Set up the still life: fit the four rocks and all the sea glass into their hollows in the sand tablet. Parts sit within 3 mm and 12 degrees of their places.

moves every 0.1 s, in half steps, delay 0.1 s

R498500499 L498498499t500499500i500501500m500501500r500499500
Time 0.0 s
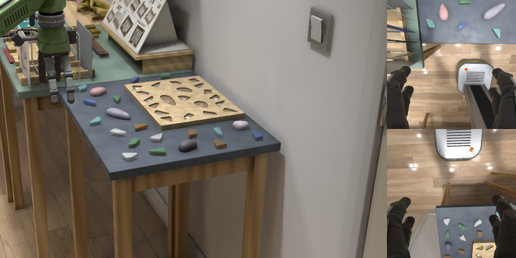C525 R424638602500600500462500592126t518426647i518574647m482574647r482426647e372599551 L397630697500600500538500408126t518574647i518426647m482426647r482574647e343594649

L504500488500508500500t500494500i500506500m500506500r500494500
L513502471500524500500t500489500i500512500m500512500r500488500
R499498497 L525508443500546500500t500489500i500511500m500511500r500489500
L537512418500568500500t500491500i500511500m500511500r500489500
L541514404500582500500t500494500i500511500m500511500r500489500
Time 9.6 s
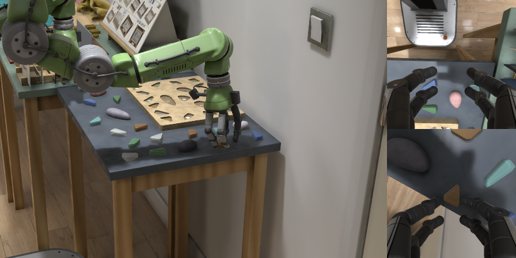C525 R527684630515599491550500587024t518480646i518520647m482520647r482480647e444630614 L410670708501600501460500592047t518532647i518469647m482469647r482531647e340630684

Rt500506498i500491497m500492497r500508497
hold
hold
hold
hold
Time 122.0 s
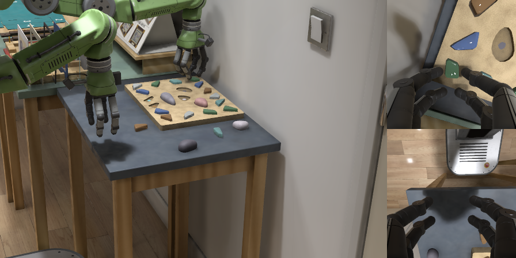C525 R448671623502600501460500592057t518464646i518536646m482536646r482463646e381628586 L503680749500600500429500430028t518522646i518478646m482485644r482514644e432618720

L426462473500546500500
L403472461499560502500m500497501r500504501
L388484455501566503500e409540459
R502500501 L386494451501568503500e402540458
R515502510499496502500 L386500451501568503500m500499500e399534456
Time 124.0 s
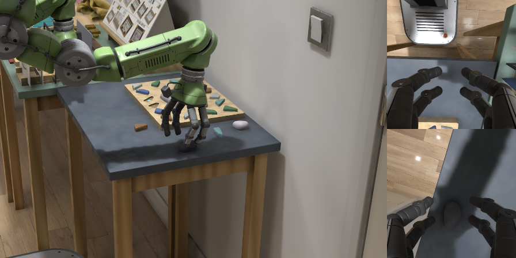C525 R499678625487598488432500574057t518464646i518536646m482536646r482463646e434626611 L411671708503600501460500592030t518523647i518477646m482477647r482523646e340633684

hold
hold
L498500499
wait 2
R499500502
hold
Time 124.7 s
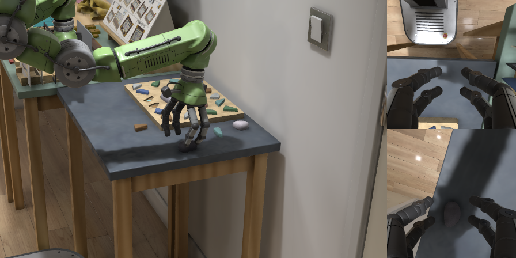C525 R499678625487598488432500574057t518464646i518536646m482536646r482463646e434626611 L411671708503600501460500592030t518523647i518477646m482477647r482523646e340633684

hold
hold
R498520499500498500500t500505500i500495500m500495500r500505500
R498538499t500511500i500489500m500489500r500511500
R498532499t500512500i500488500m500488500r500512500
R500518500t500512500i500488500m500488500r500512500
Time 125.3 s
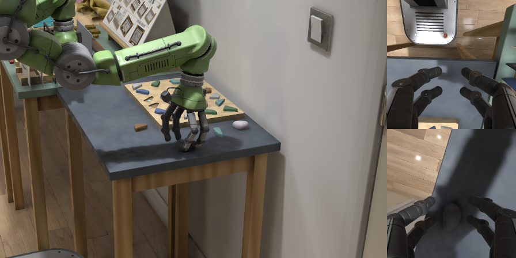C525 R499683625487598488432500573047t518469647i518532646m482532646r482468646e433628611 L411671708503600501460500592030t518523647i518477646m482477647r482523646e340633684

Rt500502500i500497500m500497500r500503500
Rt500504498i500493498m500493498r500507498
Rt500504498i500493497m500492497r500508497
Rt500506499i500492498m500491498r500510498
Rm500491498r500509498
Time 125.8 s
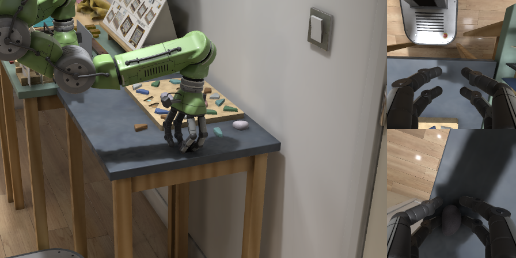C525 R499685625487598488432500573023t518480645i518519645m482523646r482477646e433630611 L411671708503600501460500592030t518523647i518477646m482477647r482523646e340633684

Rt500502500i500498500
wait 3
R497498501
R497488501
R498474504
R499462520500506500500
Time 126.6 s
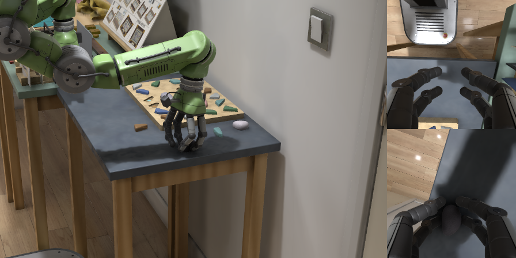C525 R498684625487598488432500573015t518484645i518515644m482523646r482477646e433629611 L411671708503600501460500592030t518523647i518477646m482477647r482523646e340633684

R497456544500516500500
R496460577500526500500e520470522 Le500502500
R494470603500532500500e526468532 Le500504500
R492484618500536500500e531476539 Le500504500
R492494622500538500500e535494545
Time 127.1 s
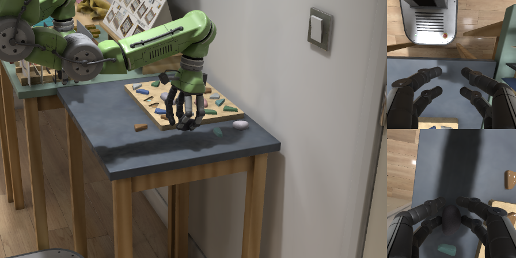C525 R498674641485598490446500584015t518484645i518515644m482522646r482477646e438622615 L411671708503600501460500592030t518523647i518477646m482477647r482523646e340633684

R494498623503538499500e535498550
R494498623503538499500e533496553
R492498622503538499500 Le498492499
R492498622503538499500
R495498622503538499500
